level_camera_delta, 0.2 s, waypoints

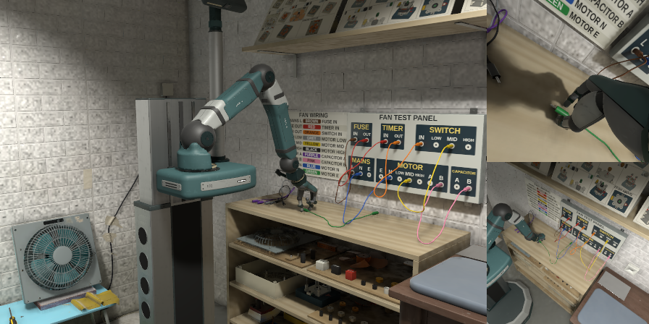R 257 442 1787, -6 99 12, 89 0 46, 13, tips 15 27 124, 15 66 125, 6 43 75. Base. Camera 457, 0 14 99, 100 1 0

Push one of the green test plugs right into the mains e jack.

R500501500500500500495t500506500i500496500m500500500 B500500500
